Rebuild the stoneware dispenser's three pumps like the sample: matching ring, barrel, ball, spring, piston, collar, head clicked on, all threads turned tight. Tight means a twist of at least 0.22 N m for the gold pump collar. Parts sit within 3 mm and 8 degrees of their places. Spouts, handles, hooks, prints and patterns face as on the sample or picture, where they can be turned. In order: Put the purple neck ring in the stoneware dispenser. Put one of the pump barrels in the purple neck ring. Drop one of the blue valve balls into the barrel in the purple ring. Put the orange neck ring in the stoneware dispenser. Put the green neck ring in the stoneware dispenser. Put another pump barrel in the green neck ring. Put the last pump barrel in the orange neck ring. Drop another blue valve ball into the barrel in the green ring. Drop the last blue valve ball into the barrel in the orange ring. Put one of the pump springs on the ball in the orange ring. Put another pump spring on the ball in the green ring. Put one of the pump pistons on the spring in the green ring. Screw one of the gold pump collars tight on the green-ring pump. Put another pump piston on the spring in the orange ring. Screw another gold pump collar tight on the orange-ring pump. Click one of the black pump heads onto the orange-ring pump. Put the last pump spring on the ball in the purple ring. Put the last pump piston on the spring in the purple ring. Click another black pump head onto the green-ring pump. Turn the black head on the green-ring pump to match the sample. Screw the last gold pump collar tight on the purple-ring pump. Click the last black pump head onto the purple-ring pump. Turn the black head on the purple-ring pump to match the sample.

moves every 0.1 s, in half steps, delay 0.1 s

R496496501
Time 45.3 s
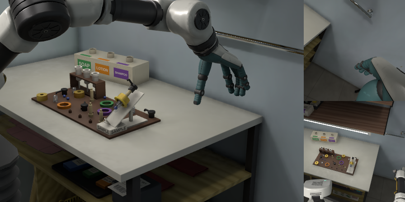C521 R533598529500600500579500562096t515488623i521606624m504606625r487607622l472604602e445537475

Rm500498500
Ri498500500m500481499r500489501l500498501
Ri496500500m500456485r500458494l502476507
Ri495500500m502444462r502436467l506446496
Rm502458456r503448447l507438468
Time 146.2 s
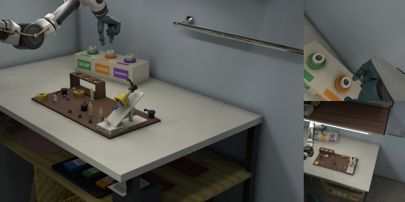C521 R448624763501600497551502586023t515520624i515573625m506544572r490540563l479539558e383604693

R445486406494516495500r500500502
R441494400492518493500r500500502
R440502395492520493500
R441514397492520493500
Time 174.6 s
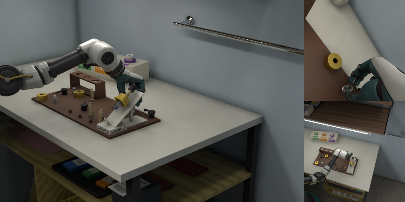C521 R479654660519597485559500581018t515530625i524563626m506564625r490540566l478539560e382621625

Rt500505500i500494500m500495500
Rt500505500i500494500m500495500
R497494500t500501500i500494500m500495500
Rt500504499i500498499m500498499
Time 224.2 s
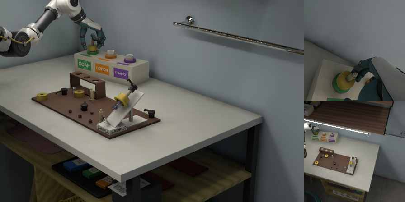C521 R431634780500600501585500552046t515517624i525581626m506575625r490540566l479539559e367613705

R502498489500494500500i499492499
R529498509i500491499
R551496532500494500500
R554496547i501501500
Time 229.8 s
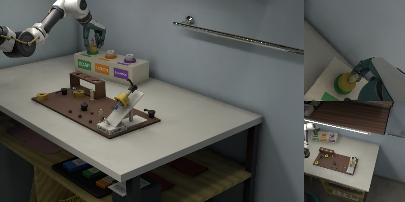C521 R433634782500600500560500580046t515518624i525581626m506576625r490540566l479539559e373612701

R499498476500496500500i499492499
R512496503500496500500i499491499
R527496530500494500500i500492499
R531496552500494500500i500497500
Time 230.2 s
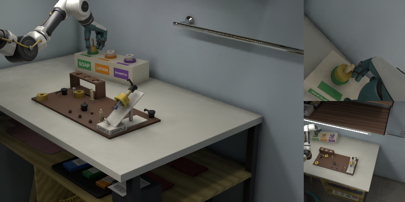C521 R435635777500600500557500582043t515518624i523575625m506576625r490540566l479539559e375614698

R527498557i501502501
R510496547500496500500i501504501
R494494529500496500500
R482494509502496499500i500502500
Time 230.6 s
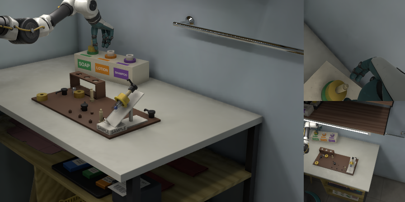C521 R440635788499600500555501584043t515518624i524575625m506577625r490540566l479539559e376599708

R474494492502496499500
R466496488502496499500
R460496493500496500500t505499500
R464498499500496500500
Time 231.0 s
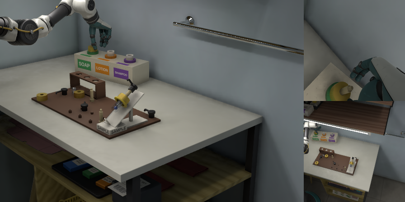C521 R438635788500600500552500585043t511518624i524576625m506577625r490540566l479539559e374602707

Rt508499501
Rt507502501
hold
Rt506504500
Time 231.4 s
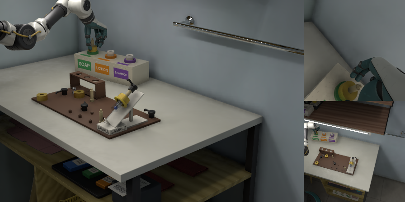C521 R433635788500600500550500586047t513515624i524576625m506577625r490540566l479539559e373606706

R494494502t504505500
R486494508500498500500t502506499
R482494509500496500500
R487496492500496500500t500506499
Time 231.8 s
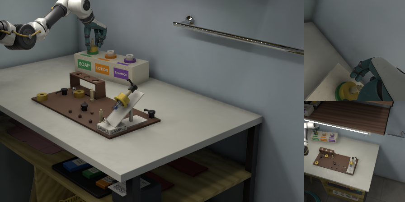C521 R432635788500600500550500587047t518514625i524576625m506577625r490540566l479539559e373606706

R496496481500486500500t500506499
R501496482500458500500t499505500
R501496492500432500500t498500500
R499494498500422500500t498497500
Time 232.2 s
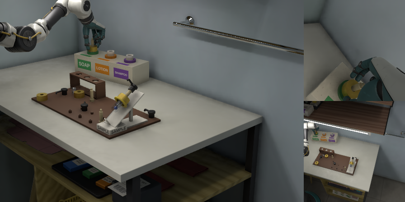C521 R431635787500600500543500590041t518520624i524576625m506577625r490540566l479539559e374607704

R496494498501430502500t498497500
R496494498501458502500
R498496497502484499500
R496496498
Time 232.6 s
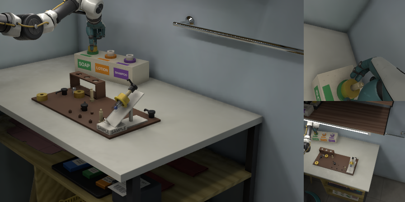C521 R431635787499600500495500600043t516518624i524576625m506577625r490540566l479539559e380595706

hold
hold
hold
R495496496
hold
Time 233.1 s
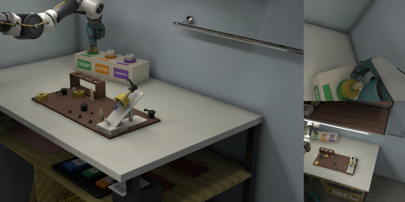C521 R431635787500600500494500600044t515518624i524576625m506577625r490540566l479539559e380595706

hold
R496496495
hold
hold
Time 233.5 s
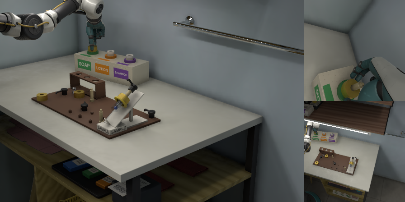C521 R431635787500600500494500600044t515518624i524576625m506577625r490540566l479539559e380596706

R496498498t500502500i500498500m500498500
R497500500t500512500i500488500m500488500
R497500500
R496498498500502500500t500504500i500498500m500499500
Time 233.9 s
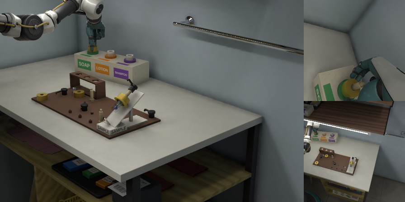C521 R431635786500600500494500600038t516520624i524573625m506573625r490540566l479539559e380596706

R495498496500510500500t501516496i499496498m499495497r500500498l500501498
R496498495500520500500t502529490i498489496m499489494r500500497l501500497
R496496498500530500500t503534487i498485495m499484493l501500497
R497496500500534500500t504532488r500500497l501501497
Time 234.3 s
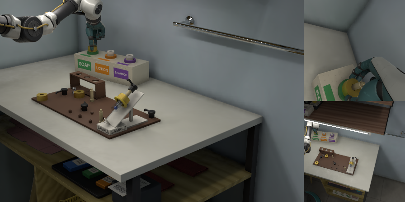C521 R431635786500600500498500600032t515524624i524570625m506571625r490541565l479539558e379599705

R499494498500538500500t506533487i498483495m499481493r500500497l501500497
R499494498500542500500l500500498
R500494500500546500500t509533488i497484496r500501497l500500498
R500494500502546499500
